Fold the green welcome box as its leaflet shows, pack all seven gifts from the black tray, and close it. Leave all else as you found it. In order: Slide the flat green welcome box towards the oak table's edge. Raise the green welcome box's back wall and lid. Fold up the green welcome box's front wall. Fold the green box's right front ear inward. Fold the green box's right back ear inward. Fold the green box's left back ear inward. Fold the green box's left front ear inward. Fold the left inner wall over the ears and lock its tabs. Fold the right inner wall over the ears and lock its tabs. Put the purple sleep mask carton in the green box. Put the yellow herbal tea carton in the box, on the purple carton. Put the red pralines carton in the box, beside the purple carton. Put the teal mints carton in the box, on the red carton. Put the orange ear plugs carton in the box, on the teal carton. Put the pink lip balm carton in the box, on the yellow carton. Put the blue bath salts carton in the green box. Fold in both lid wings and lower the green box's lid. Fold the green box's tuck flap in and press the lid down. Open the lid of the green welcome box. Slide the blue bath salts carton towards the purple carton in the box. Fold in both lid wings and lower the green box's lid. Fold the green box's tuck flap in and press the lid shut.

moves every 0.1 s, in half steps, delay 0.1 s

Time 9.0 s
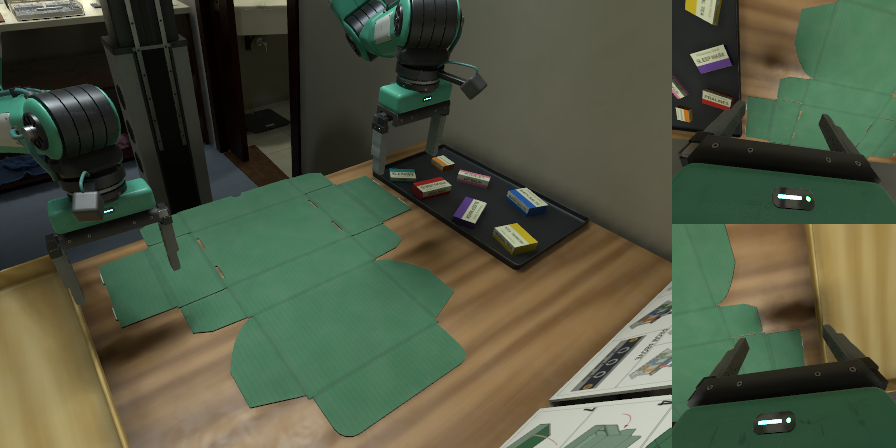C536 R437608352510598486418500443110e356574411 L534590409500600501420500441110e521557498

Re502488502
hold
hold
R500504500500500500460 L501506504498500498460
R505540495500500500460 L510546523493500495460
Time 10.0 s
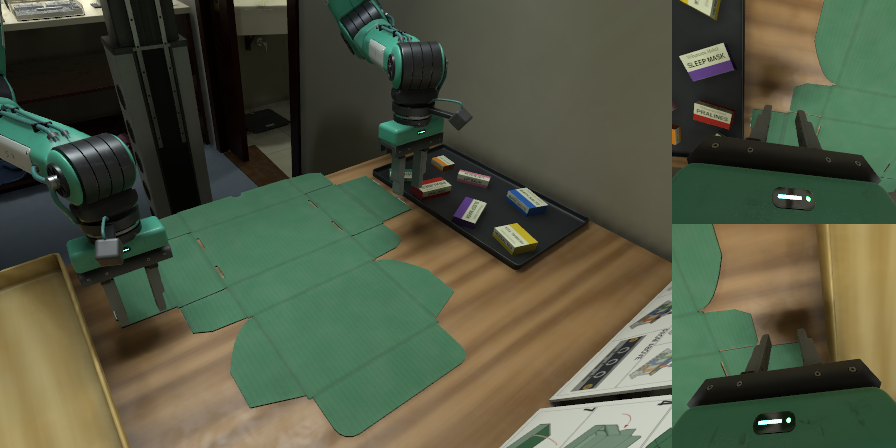C536 R439625351510599486418500443020e358574414 L540615420508599489418500442017e517565518

R496532503 L503576514
L498564509
L496536503
L498512502
hold
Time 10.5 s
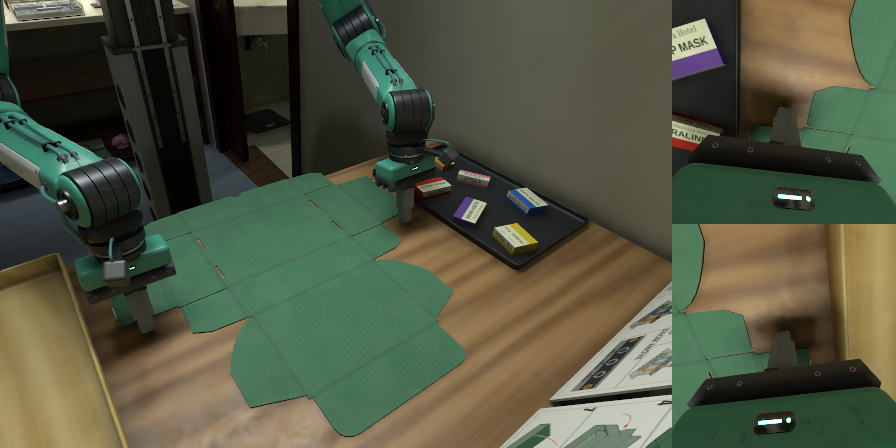C536 R438631351510599486418500443000e358574415 L541631423510599486418500442000e514567520

hold
hold
hold
L496496503
L496494503
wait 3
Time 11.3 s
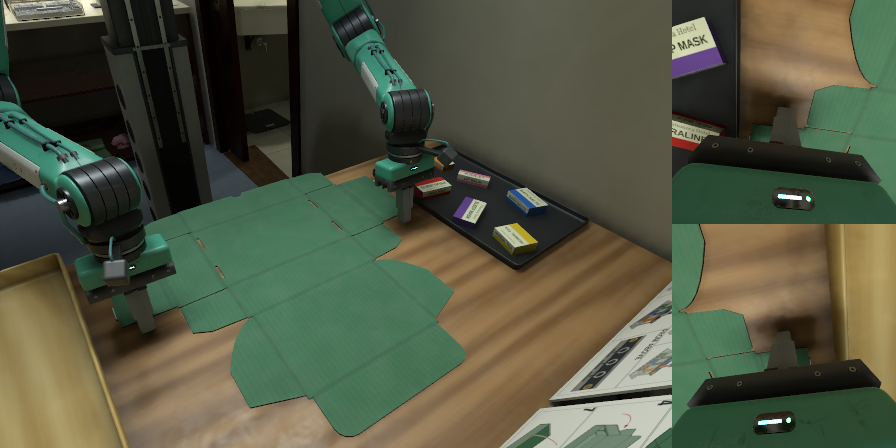C536 R438631351510599486418500443000e358574415 L540631423510598486418500442000e514567521

R506510497 L502510500
R511522494 L506522499
R509518496 L504518499
L504514499
hold
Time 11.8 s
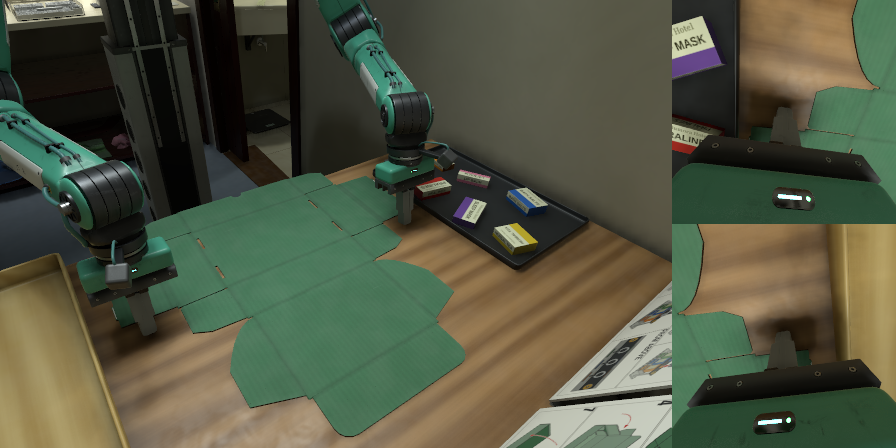C536 R439632351509599486418499443000e360574415 L541632423510598485418500442000e514567519

hold
R499510506 L494508509
R489504516 L483502519
R481502528 L474502533
R473502540500498498500 L468502545
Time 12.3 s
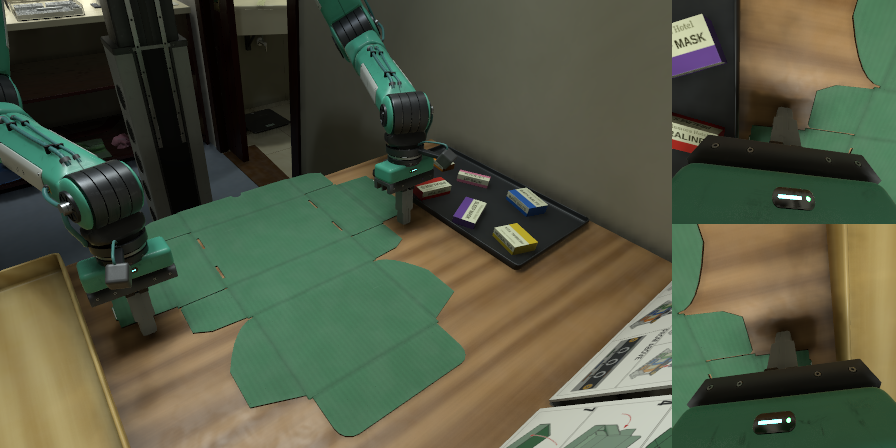C536 R438632352510598485418499443000e357575416 L540632424510598485418500442000e514568523

R466502549 L461502554500498500500
R465502551500498500500 L460502556e495504550
R466502547500498500500 L463502554500498500500
R471502544 L467502551502498502500
R478502533 L473502540
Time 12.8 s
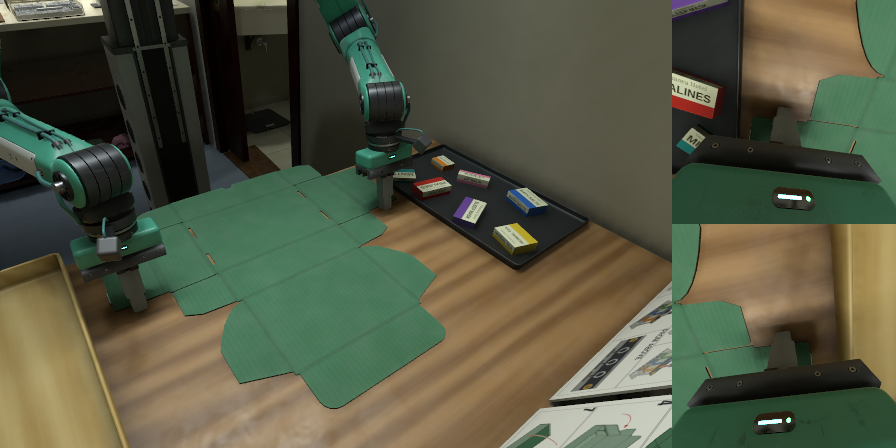C536 R430632363510598485419500441000e347577424 L530632437511598485419500441000e512569537

R486502521 L482502526
R492502510500498500500 L490502512
R497502505
hold
hold
R500484500 L498486500
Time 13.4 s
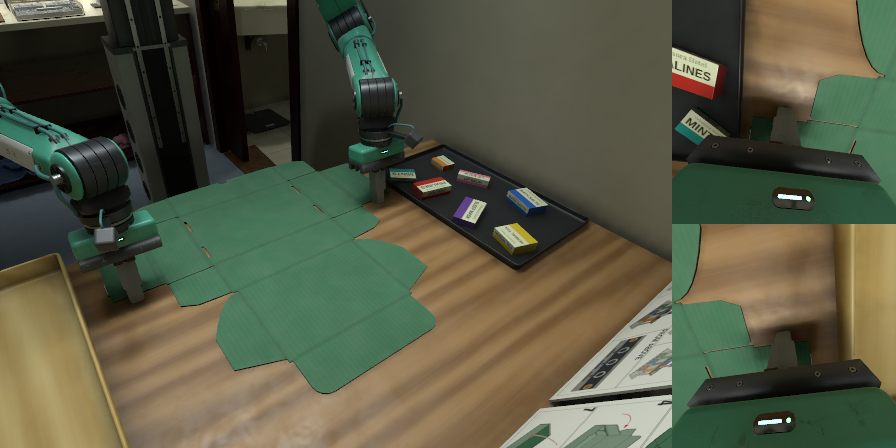C536 R428632366511598485420500441000e345577426 L528632440510598486419500441000e511569540

R503468495504504497500 L493468497500500500540
R513454483515526481500 L457460496500500500540
R524452473530550462500 L410464498498500500540
R527452471536560453500 L385478503493500495540
R527452471538562452500 L381486508486500488540
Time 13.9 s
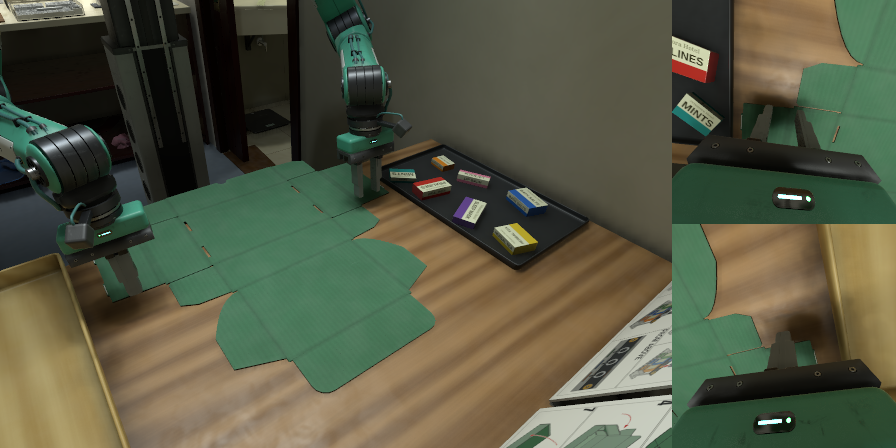C536 R432623362526597495410522463000e349578427 L516625440510598485419499441051e506572542

R527454473541562456500 L380494512481500485524
R528458475546556461500 L383498513479500484500
R529468478559546469500 L383504513479500484500
R529476480571536475500 L383508513479500486500
R531476480577532476500 L381514518479500488500e427514536
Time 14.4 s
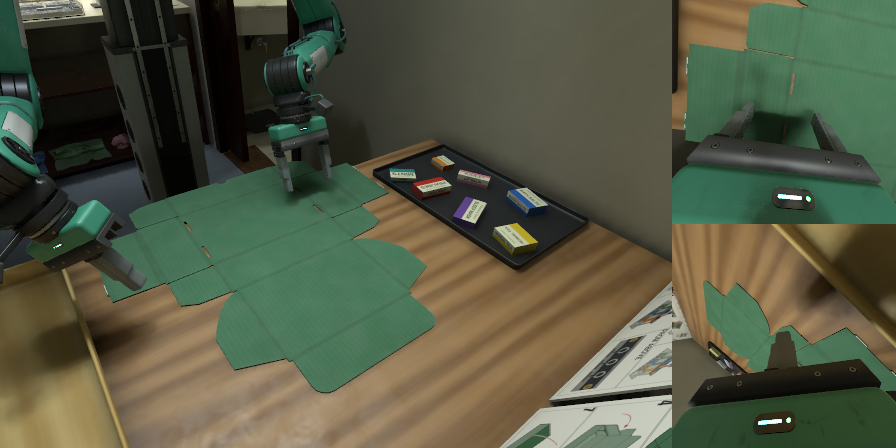C536 R439612355559579515420554526000e364578426 L485624443524592468419500441086e488578552

R530478484577530478500 L392518520484500489500e434508530
R533488494581524485500 L428524515490500492500e456506516
R535500502582516493500 L470528505495500497500
R536514510580508502500 L498526498
R535520514574502505500 L502520500
